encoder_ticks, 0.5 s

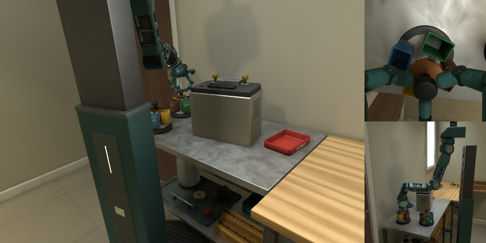R joints -27 14 84 -36 -80 -116, 474 128 124, -1 0 -100, -80 60 1, 34, tips 0 -26 135, 21 12 134, -22 13 136. Torso joints 841. Base. Camera -628 -611 470, 77 52 -36, 53 -84 -9
1745,2204,3009,1643,1134,726,34,0,-26,135,21,12,134,-22,13,136,841,0,0,2048

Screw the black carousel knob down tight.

1824,2136,3101,1957,1352,143,27,0,-22,137,18,11,137,-19,11,137,841,0,0,2048
